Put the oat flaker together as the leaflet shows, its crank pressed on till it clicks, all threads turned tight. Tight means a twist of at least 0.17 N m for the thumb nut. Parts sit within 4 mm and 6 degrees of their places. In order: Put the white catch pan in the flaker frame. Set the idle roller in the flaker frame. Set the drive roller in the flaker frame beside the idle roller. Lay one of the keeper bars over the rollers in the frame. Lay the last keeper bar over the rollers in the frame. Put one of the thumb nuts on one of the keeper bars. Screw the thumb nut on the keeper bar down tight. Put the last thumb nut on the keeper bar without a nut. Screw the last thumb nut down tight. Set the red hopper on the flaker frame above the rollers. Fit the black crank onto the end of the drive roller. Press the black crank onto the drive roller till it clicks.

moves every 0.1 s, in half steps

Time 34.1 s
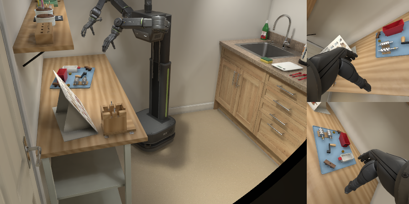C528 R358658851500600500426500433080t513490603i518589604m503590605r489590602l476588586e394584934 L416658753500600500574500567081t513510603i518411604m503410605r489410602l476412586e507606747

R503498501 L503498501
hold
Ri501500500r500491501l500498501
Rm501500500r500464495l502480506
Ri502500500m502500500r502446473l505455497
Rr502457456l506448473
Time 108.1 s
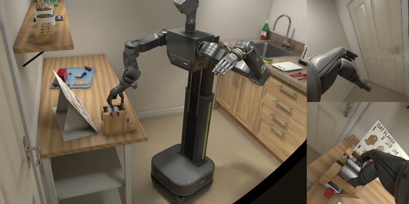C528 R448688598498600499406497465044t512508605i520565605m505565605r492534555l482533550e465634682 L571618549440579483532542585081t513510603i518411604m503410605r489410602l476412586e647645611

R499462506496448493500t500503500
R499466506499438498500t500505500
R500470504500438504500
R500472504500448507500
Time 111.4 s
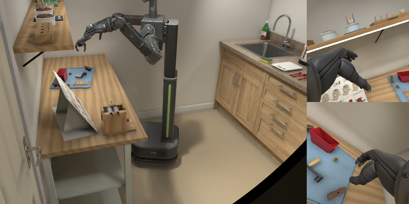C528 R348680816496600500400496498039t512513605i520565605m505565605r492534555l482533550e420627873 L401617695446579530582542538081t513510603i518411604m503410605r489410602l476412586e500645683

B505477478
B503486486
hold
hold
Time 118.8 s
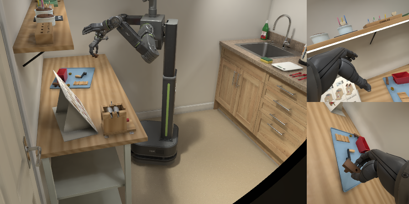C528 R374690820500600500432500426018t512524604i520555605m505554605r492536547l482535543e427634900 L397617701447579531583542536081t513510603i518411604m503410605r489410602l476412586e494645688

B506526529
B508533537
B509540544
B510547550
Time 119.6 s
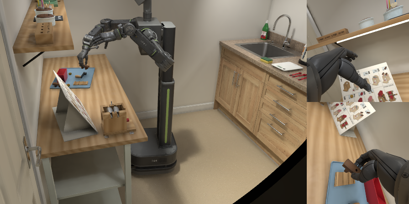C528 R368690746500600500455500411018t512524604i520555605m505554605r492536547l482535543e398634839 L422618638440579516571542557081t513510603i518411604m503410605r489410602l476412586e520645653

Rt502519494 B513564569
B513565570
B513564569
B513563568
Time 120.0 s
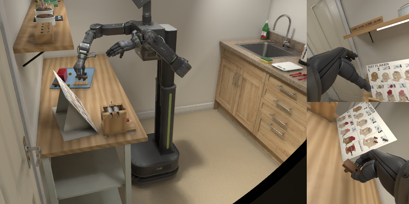C528 R377690693500600500474500403018t513524604i520555605m505554605r492536547l482535543e387634790 L452618598438579503558542570081t513510603i518411604m503410605r489410602l476412586e544645633

B512560565
B511557562
B511552557
B511547551
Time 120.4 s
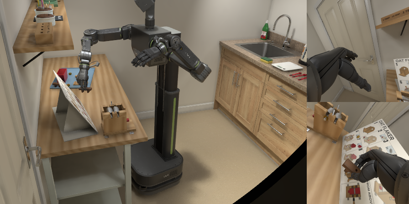C528 R395690647500600500492500400018t513524604i520555605m505554605r492536547l482535543e387634745 L485618568439579492544542579081t513510603i518411604m503410605r489410602l476412586e570645619

B509541545
B508535538
B507528530
B505520522
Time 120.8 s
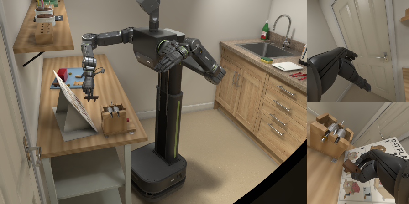C528 R409690621500600500503500400018t513524604i520555605m505554605r492536547l482535543e390634717 L509618552440579485534542584081t513510603i518411604m503410605r489410602l476412586e586645612

B503512513
hold
hold
hold
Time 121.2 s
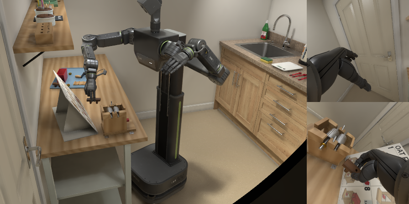C528 R412690616500600500506500400018t513524604i520555605m505554605r492536547l482535543e391634711 L513617549440579484533542585081t513510603i518411604m503410605r489410602l476412586e590645611

hold
hold
hold
hold
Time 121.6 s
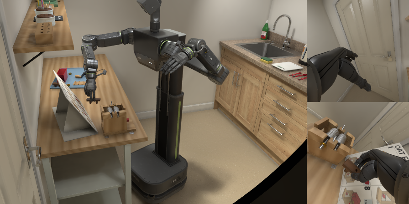C528 R413690616500600500506500400018t513524604i520555605m505554605r492536547l482535543e392634711 L514618549440579484533542585081t513510603i518411604m503410605r489410602l476412586e590645611

hold
R500496504
R504490500
R510480494500498500500
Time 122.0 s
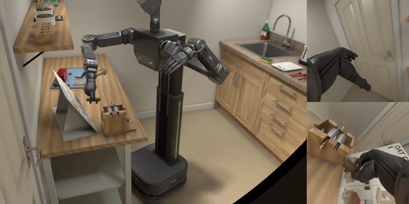C528 R413690616500600500506500400018t513524604i520555605m505554605r492536547l482535543e392634711 L513617550440579484533542585081t513510603i518411604m503410605r489410602l476412586e590645611

R525464480500494500500
R542450465498492501500
R562436448498486501500
R578430433498482501500
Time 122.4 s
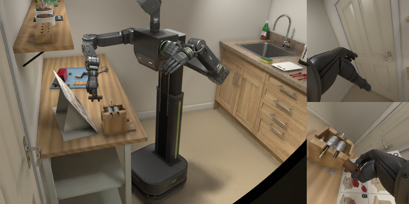C528 R418683611500600500510500400018t513524604i520555605m505554605r492536547l482535543e394631706 L513618549440579484533542585081t513510603i518411604m503410605r489410602l476412586e590645611

R594442421500478500500e553476406
R604460413499474498500e567486395
R608488412499476498500
R606512416499478498500
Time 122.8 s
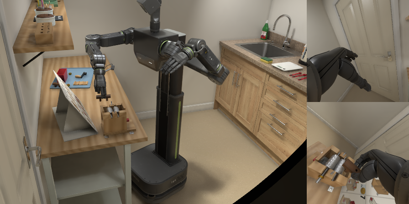C528 R433676597500600500522500403018t513524604i520555605m505554605r492536547l482535543e403628690 L513618549440579484533542585081t513510603i518411604m503410605r489410602l476412586e590645611

R592528429497482499500
R573534443498486501500
R548534463
R526528482498496501500
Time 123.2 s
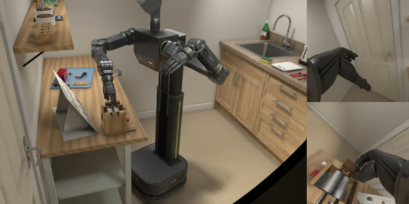C528 R446681586500600500531500405018t513524604i520555605m505554605r492536547l482535543e414633679 L513618549440579484533542585081t513510603i518411604m503410605r489410602l476412586e590645611

R513518494
hold
hold
hold
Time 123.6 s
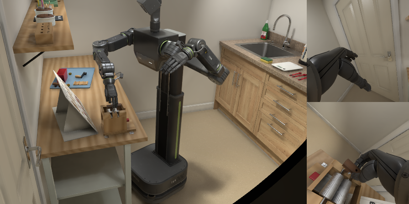C528 R447684585500600500531500405018t513524604i520555605m505554605r492536547l482535543e415634678 L513618549440579484533542585081t513510603i518411604m503410605r489410602l476412586e590645611

hold
R500502504497498502500t501519494m499488495
R500508504497494502500
R500512504496494505500
R502516503498494504500
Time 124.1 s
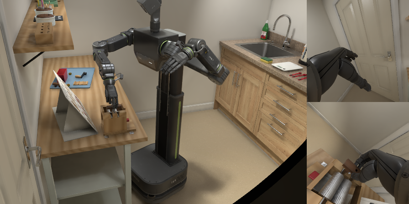C528 R447685585498600498534499406018t513524604i520555605m505554605r492536547l482535543e415635678 L513618549440579484533542585081t513510603i518411604m503410605r489410602l476412586e590645611

R502516503
R502516503
hold
hold
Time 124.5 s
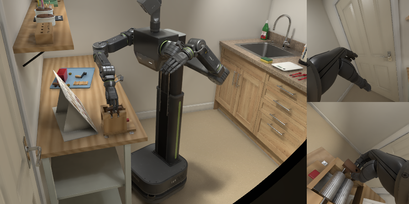C528 R447687585498600498535499406018t513524604i520555605m505554605r492536547l482535543e416636678 L513618549440579484533542585081t513510603i518411604m503410605r489410602l476412586e590645611

hold
R499500503
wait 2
R500506504500498500500
R502516503502498499500
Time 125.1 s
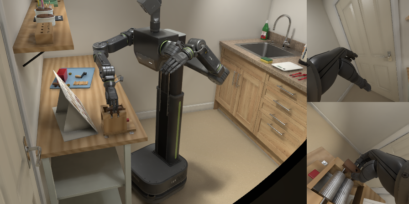C528 R447688585498600498535499406018t513524604i520555605m505554605r492536547l482535543e416637678 L513618549440579484533542585081t513510603i518411604m503410605r489410602l476412586e590645611

R502524503503496501500
R502526503504496500500t500515496i499494498m500491496e515528493
R502518503t500505499i500498500m500497499
Rt500499500i500501500m500501500
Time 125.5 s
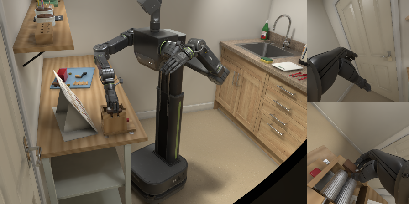C528 R448692585498600500537501407019t513523605i520555605m505554605r492536547l482535543e417640678 L513618549440579484533542585081t513510603i518411604m503410605r489410602l476412586e590645611

R499502503t500499500i500502500
Rt500499500i500502500m500502500
Rt500498500i500503500m500502500
Rt500494500i500506500m500507500r500500501l500500501
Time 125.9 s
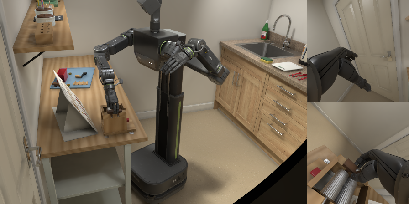C528 R448692585498600500537501407023t513521605i520557605m505556605r492536547l482535543e417641677 L513618549440579484533542585081t513510603i518411604m503410605r489410602l476412586e590645611

Rr500498503l501498502
Rt500496500r500499505l500499504
R500498504r500499503l500499503
Rr500500502
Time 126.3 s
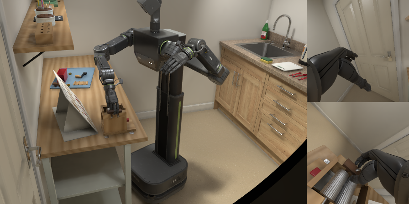C528 R448692585498600500537501407034t512516605i520562605m505562605r492534552l482533547e417641677 L513618549440579484533542585081t513510603i518411604m503410605r489410602l476412586e590645611

Rr500500502l500500501
Rl500500501
Rl500500501
Rr500500503l501500503
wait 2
R500486504
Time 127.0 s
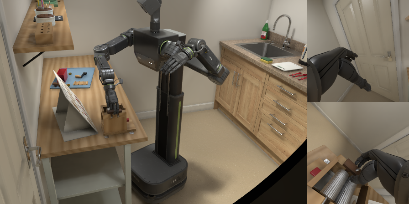C528 R448692585498600500537501407034t512515605i520562605m505562605r492534556l483533550e417641677 L513618549440579484533542585081t513510603i518411604m503410605r489410602l476412586e590645611

R500472504
R495452508
R487438517500502500500t500498500i500503501m500503500
R468428539499504498500
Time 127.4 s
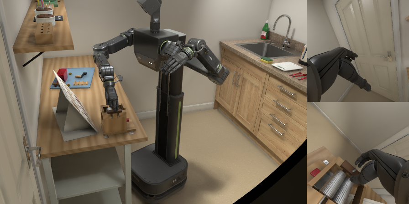C528 R447687586498600500537501407035t512515605i520563605m505563605r492534556l483533550e416638678 L513618549440579484533542585081t513510603i518411604m503410605r489410602l476412586e590645611

R446428564497506499500i500502500
R422434590496508498500
R407444609496510498500e406470607
R398458620499510498500
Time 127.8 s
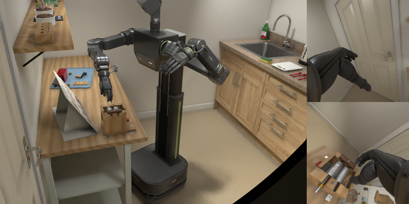C528 R437676597499600498533499406039t512514605i520565605m505565605r492534556l483533550e403633690 L513618549440579484533542585081t513510603i518411604m503410605r489410602l476412586e590645611

R395470623501512497500
R395484626501512497500
R393492627500512500500
R394502629500512500500e454504639
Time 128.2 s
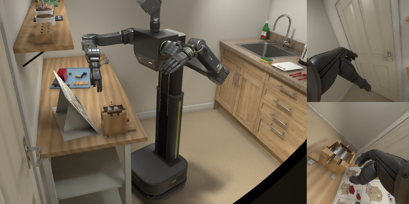C528 R420672616499600497527498404039t512514605i520565605m505565605r492534556l483533550e391632711 L513618549440579484533542585081t513510603i518411604m503410605r489410602l476412586e590645611

R392508630500512500500e465504641
R394514629502512499500e476504637
R394520629503512501500e487506635
R395526626501512502500e497508629
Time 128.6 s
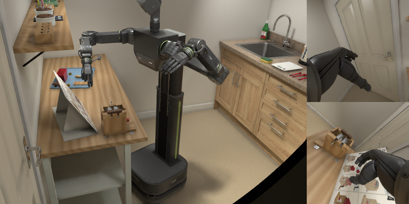C528 R403674636499600497520497402039t512514605i520565605m505565605r492534556l483533550e387632733 L513618549440579484533542585081t513510603i518411604m503410605r489410602l476412586e590645611

R395530626501514502500
R395532626501514502500
R395534626502514503500
R396538625502514503500
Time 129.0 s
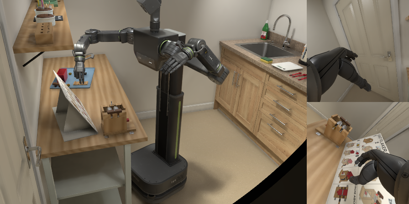C528 R386679655498600497513497401039t512514605i520565605m505565605r492534556l483533550e388634754 L513617549440579484533542585081t513510603i518411604m503410605r489410602l476412586e590645611

R398540624500514504500
R400542623500514504500
R400544623501514506500
R400546623501514506500
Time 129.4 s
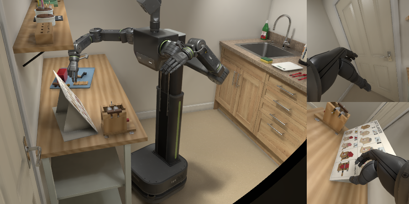C528 R370686675496600497505498400039t512514605i520565605m505565605r492534556l483533550e393636769 L513617550440579484533542585081t513510603i518411604m503410605r489410602l476412586e590645611

R399546621501516506500
R400548620501516506500e525498548
R400548620502516508500e521498539
R402550619502516508500e518502529
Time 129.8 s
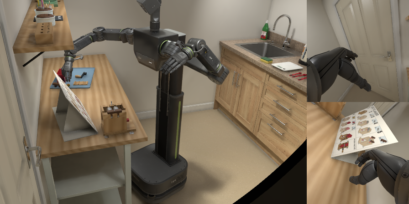C528 R354693694492600498497498400039t512514605i520565605m505565605r492534556l483533550e397636777 L513617550440579484533542585081t513510603i518411604m503410605r489410602l476412586e590645611

R402552619504516510500e512504519
R402552619504516510500
R402554619502518511500
R404552618503518512500
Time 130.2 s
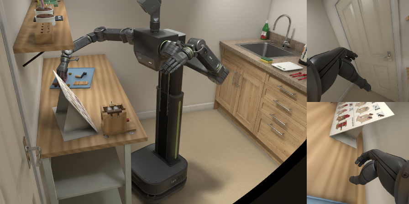C528 R338702712488599501488499401039t512514605i520565605m505565605r492534556l483533550e399637779 L513617550440579484533542585081t513510603i518411604m503410605r489410602l476412586e590645611

R406552614503518512500
R415548602503516512500
R429544586504514510500
R450536559504510510500
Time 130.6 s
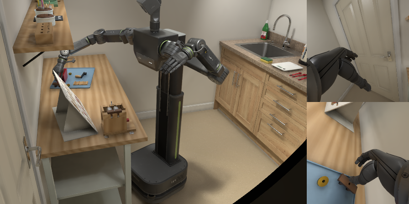C528 R324710729482598503480499402039t512514605i520565605m505565605r492534556l483533550e398641777 L513617550440579484533542585081t513510603i518411604m503410605r489410602l476412586e590645611

R470528535 L503500501
R486518516
R494508506501502502500
hold
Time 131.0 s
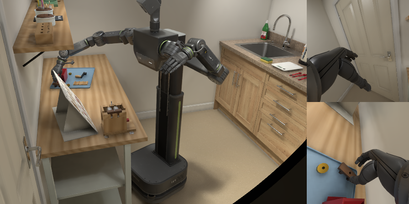C528 R320714734480598504477500403039t512514605i520565605m505565605r492534556l483533550e397644774 L513617550440579484533542585081t513510603i518411604m503410605r489410602l476412586e590645611

hold
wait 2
R503498501
R503504501
R502512503
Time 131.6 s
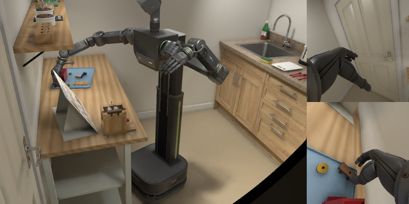C528 R319714734480598505477500403039t512514605i520565605m505565605r492534556l483533550e397644774 L513617550440579484533542585081t513510603i518411604m503410605r489410602l476412586e590645611

R501522502
R498532504
R497536502t500506500i500495500m500495500
R495534503
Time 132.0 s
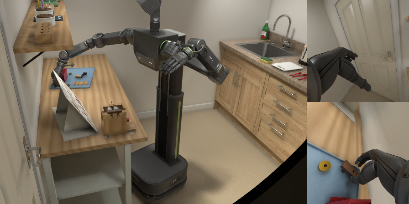C528 R319719734480598505477500403034t512516605i520563605m505563605r492534556l483533550e397647772 L513617550440579484533542585081t513510603i518411604m503410605r489410602l476412586e590645611

R498526501t500506500m500495500
Rt500506500i500496500m500495500
Rt500505500i500496500m500495500
Rt500505500i500496500m500495500
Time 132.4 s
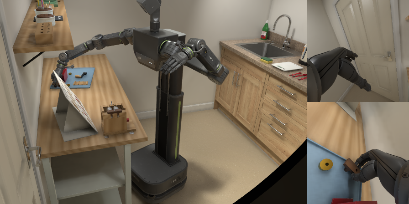C528 R319722734480598505477500403022t513523605i520557605m505557605r492534556l483533550e396649770 L513617550440579484533542585081t513510603i518411604m503410605r489410602l476412586e590645611

Rt500505500i500496500m500495500
Rt500500499i500495500m500500499
Rt500506498i500498499m500497498r500500499
Rt501514496i499496499m500494498r500500497l500500498
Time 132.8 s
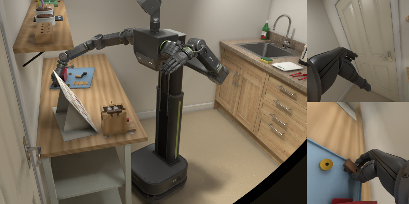C528 R319722734480598505477500403020t512523605i520555605m505556605r492534555l483533550e396649770 L513617550440579484533542585081t513510603i518411604m503410605r489410602l476412586e590645611

Rt502522493i499494498m500491497
Ri499492498m500491497l500500498
Ri499491497m500490496r499500498l500500498
Rr499500498
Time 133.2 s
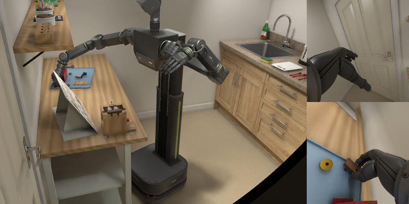C528 R319722734480598505477500403018t513525604i520556605m506556605r492534552l482533547e396649770 L513617550440579484533542585081t513510603i518411604m503410605r489410602l476412586e590645611

Rr500500498l500500498
Rm499490496r500500498
hold
Rr500500498l500501498
R500498500
hold
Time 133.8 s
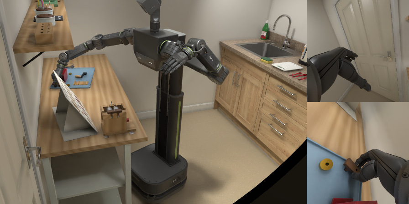C528 R319722734480598505477500403018t513525604i520556605m505555605r492534549l482534545e396649770 L513617550440579484533542585081t513510603i518411604m503410605r489410602l476412586e590645611

Rt502519493r500501498l500501498
hold
hold
R503488501
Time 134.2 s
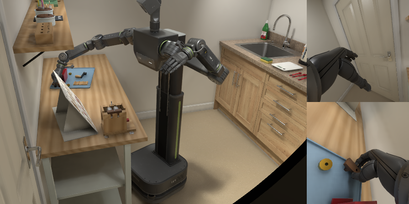C528 R318722734480598505477500403018t513525604i520556605m505555605r492535547l482535543e396649769 L513617550440579484533542585081t513510603i518411604m503410605r489410602l476412586e590645611

R504476500r500501499
R505462497
R510454489e503466524
R526452470500496500500
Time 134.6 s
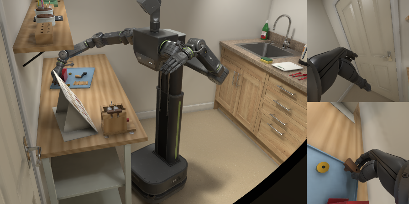C528 R319716733480598505477500403018t513525604i520556605m505555605r492536547l482535543e397646772 L513617550440579484533542585081t513510603i518411604m503410605r489410602l476412586e590645611

R543456448499494498500
R565454422499490498500
R581448403498486497500
R594444393501484497500
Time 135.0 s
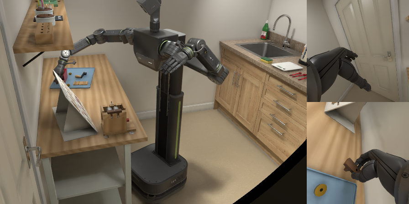C528 R329709721481598504482500402018t513525604i520556605m505555605r492536547l482535543e398640777 L513617550440579484533542585081t513510603i518411604m503410605r489410602l476412586e590645611

R599440387500484496500
R602440388501484497500
R605440388498484497500e497480499
R606440390499484498500e492480491
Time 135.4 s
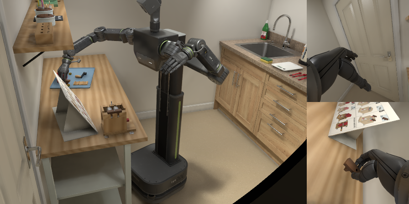C528 R344700703481598503490501400018t513525604i520556605m505555605r492536547l482535543e399637779 L513617550440579484533542585081t513510603i518411604m503410605r489410602l476412586e590645611

R607438392498484497500
R607440392499484498500
R607440392499486498500
R610444392499486498500
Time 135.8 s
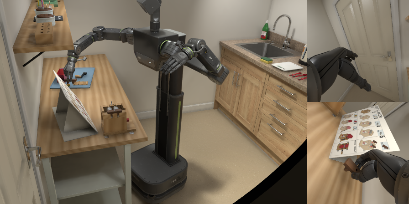C528 R361690685482598501499501400018t513525604i520556605m505555605r492536547l482535543e397634776 L513618550440579484533542585081t513510603i518411604m503410605r489410602l476412586e590645611

R610444392497486499500
R611448394497484499500e470494436
R612450396497484499500e469494427
R614454395497486499500e468488414
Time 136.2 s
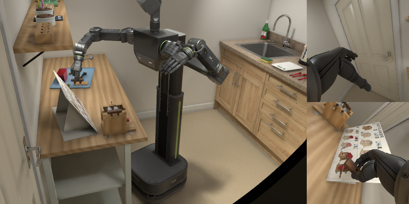C528 R378682668482598499507500400018t513525604i520556605m505555605r492536547l482535543e392634767 L513618549440579484533542585081t513510603i518411604m503410605r489410602l476412586e590645611

R614456395500486500500e470494401
R615462394498486501500e473496392
R617464393498486501500e479496382
R617472393498486501500e484494376
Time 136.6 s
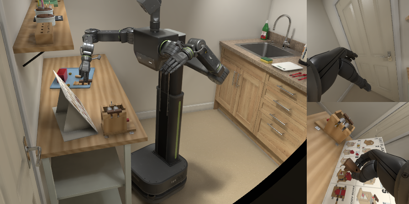C528 R396676650482598497514500401018t513525604i520556605m505555605r492536547l482535543e388633750 L513618549440579484533542585081t513510603i518411604m503410605r489410602l476412586e590645611

R617476393498486501500e493492366
R617484393498486501500
R618490390498486501500
R618498390498486501500
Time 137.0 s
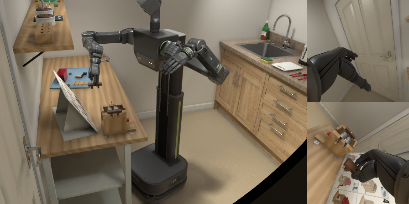C528 R415674632481598496522500402018t513525604i520556605m505555605r492536547l482535543e387632728 L513618549440579484533542585081t513510603i518411604m503410605r489410602l476412586e590645611

R616508391498488501500
R615520394497488502500
R609530398497488502500e557516368
R594536409497490502500
